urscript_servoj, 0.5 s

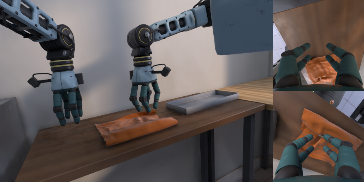R joints 91 6 -105 92 -89 75 153, 401 53 68, 0 0 -100, -39 92 0, 25, tips 19 -21 131, 19 20 131, -19 20 131, -19 -21 131. L joints 108 58 -124 105 -85 70 25, 463 280 80, 0 0 -100, 95 -33 0, 40, tips 18 28 131, 19 -28 131, -19 -28 131, -19 28 131. Torso joints 639. Base. Camera -17 326 216, 85 -49 -18, -51 -85 -11
servoj([1.5965, 0.1076, -1.8294, 1.6002, -1.5533, 1.3158, 2.6617]) # right
rq_move(198) # right
set_thumb([0.019, -0.021, 0.131]) # right
set_index([0.019, 0.020, 0.131]) # right
set_middle([-0.019, 0.020, 0.131]) # right
set_ring([-0.019, -0.021, 0.131]) # right
servoj([1.8863, 1.0088, -2.1576, 1.8324, -1.4869, 1.2239, 0.4285]) # left
rq_move(164) # left
set_thumb([0.018, 0.028, 0.131]) # left
set_index([0.019, -0.028, 0.131]) # left
set_middle([-0.019, -0.028, 0.131]) # left
set_ring([-0.019, 0.028, 0.131]) # left
set_torso([0.639])
set_base([0.000, 0.000, 0.0000])

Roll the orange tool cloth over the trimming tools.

servoj([1.7104, 0.1000, -1.9647, 1.5946, -1.4347, 1.1952, 3.0255]) # right
rq_move(195) # right
set_thumb([0.019, -0.022, 0.131]) # right
set_index([0.019, 0.021, 0.131]) # right
set_middle([-0.019, 0.021, 0.131]) # right
set_ring([-0.019, -0.022, 0.131]) # right
servoj([1.8672, 1.0115, -2.1444, 1.8304, -1.4978, 1.2243, 0.4280]) # left
set_middle([-0.019, -0.029, 0.131]) # left
set_torso([0.642])
set_base([0.000, 0.000, -0.0005])
